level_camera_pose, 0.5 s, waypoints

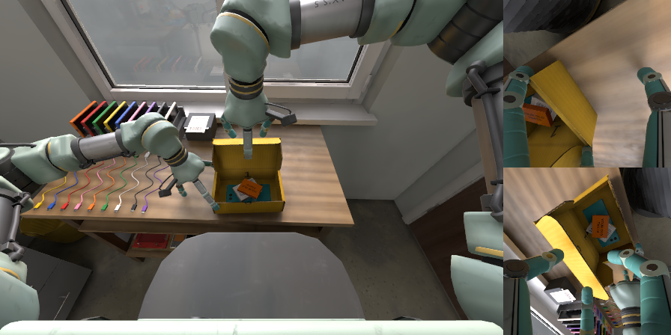R -9 302 351, 0 98 20, -85 11 -51, 69, tips 0 -44 146, 35 20 146, -37 22 146. L -148 491 334, 30 96 1, -95 30 -3, 142, tips 0 82 147, 74 -42 145, -74 -42 145. Base. Head 0 49. Camera 536, 0 76 65, 100 0 0
R498575338500598520415511449069t500500500i500500500m500500500 L463623333530596501405530497142t500500500i500500500m500500500 B500500500 E500500

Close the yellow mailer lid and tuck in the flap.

R497574357500600500415500447066t500503500i501500501m501499500 L463623333529596501404529497137t500500501i477504507m523503506
